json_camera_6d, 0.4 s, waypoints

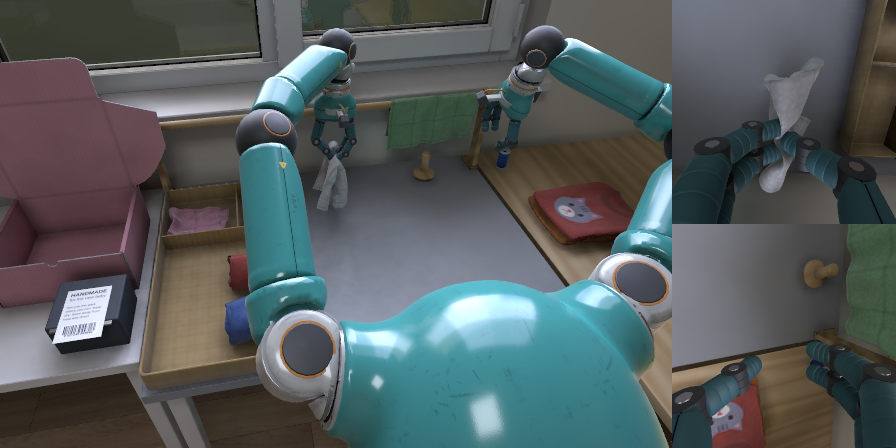R 351 -196 1019, -5 49 87, -17 -86 48, 39, tips 0 -29 146, 12 28 147, -12 27 147. L -6 -158 1040, -3 76 64, -98 10 -18, 0, tips 0 6 143, 12 -7 145, -12 -7 146. Base. Camera 721, 0 -76 -65
{"right": {"position": [0.351, -0.196, 1.019], "rotation": [-0.984, 0.123, -0.130, -0.171, -0.863, 0.476], "gripper": 0.039, "thumb": [0.000, -0.029, 0.146], "index": [0.012, 0.028, 0.147], "middle": [-0.012, 0.027, 0.147]}, "left": {"position": [-0.006, -0.158, 1.040], "rotation": [0.202, 0.636, -0.745, -0.979, 0.105, -0.177], "gripper": 0.000, "thumb": [0.000, 0.006, 0.143], "index": [0.012, -0.007, 0.145], "middle": [-0.012, -0.007, 0.146]}, "base": [0.000, 0.000, 0.000]}

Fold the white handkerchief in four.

{"right": {"position": [0.351, -0.195, 1.019], "rotation": [-0.984, 0.123, -0.130, -0.171, -0.863, 0.476], "gripper": 0.039, "thumb": [0.000, -0.029, 0.146], "index": [0.012, 0.028, 0.147], "middle": [-0.012, 0.028, 0.147]}, "left": {"position": [0.055, -0.162, 1.050], "rotation": [0.203, 0.639, -0.742, -0.979, 0.132, -0.155], "gripper": 0.000, "thumb": [0.000, -0.002, 0.140], "index": [0.012, 0.000, 0.142], "middle": [-0.012, 0.001, 0.143]}, "base": [0.000, 0.000, 0.000]}
